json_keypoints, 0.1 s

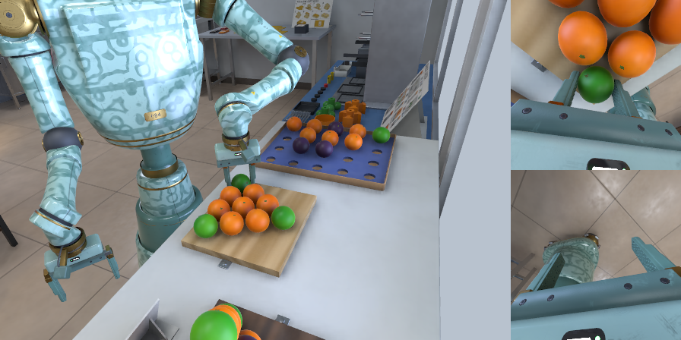R 360 -283 767, 0 0 -100, 0 -100 0, 110. L 356 141 889, -1 0 -100, -37 -93 0, 53. Base. Camera 1024 -159 1385, -75 39 -53, 49 87 -6
{"right": {"points": [360.0, -282.6, 887.2, 359.9, -217.6, 767.2, 359.9, -347.6, 767.2]}, "left": {"points": [356.1, 140.5, 1008.6, 342.2, 106.9, 888.5, 368.9, 174.9, 888.6]}, "base": [0.0, 0.0, 0.000]}

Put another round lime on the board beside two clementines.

{"left": {"points": [356.3, 140.6, 1008.2, 339.7, 99.9, 888.1, 371.8, 181.9, 888.2]}, "base": [0.1, -0.2, 0.000]}
